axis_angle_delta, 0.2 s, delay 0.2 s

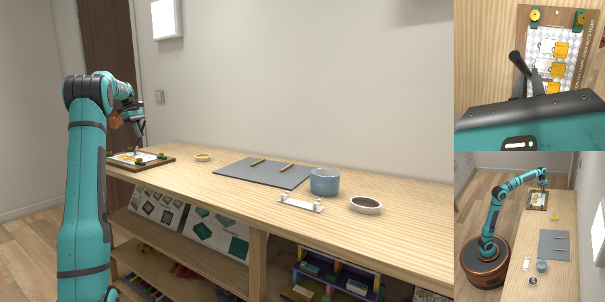R 459 675 969, 19 -29 -94, -83 -55 0, 11. Base. Camera 36 -621 1180, 58 78 -23, 80 -60 -2

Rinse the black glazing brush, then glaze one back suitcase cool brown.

position: -0.8 1.3 0.0; gripper: 0.0
base: 0.0 0.0 0.0
